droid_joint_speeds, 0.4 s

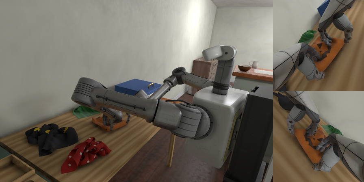R joints 85 47 -104 111 35 -47 88, 662 -46 818, 4 2 -100, 92 39 4, 51, tips 13 17 134, 25 84 136, 7 84 135, -11 85 131. L joints 91 49 -113 111 33 -40 93, 665 72 819, 4 -2 -100, -91 40 -4, 51, tips 13 -17 134, 25 -84 135, 6 -84 135, -12 -85 132. Torso joints 626. Base. Camera -144 811 1426, 60 -74 -31, -76 -65 7

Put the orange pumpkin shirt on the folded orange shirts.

[-0.03, -0.02, -0.02, 0.02, -0.09, -0.09, 0.13, 0.51, 0.000, 0.000, 0.000, 0.000, 0.000, 0.000, 0.000, 0.000, 0.000, 0.000, 0.000, 0.000, -0.04, -0.03, 0.01, -0.02, -0.03, -0.04, 0.04, 0.51, 0.000, 0.000, 0.000, 0.000, 0.000, 0.000, 0.000, 0.000, 0.000, 0.000, 0.000, 0.000, -0.012, 0.000, 0.000, 0.000]
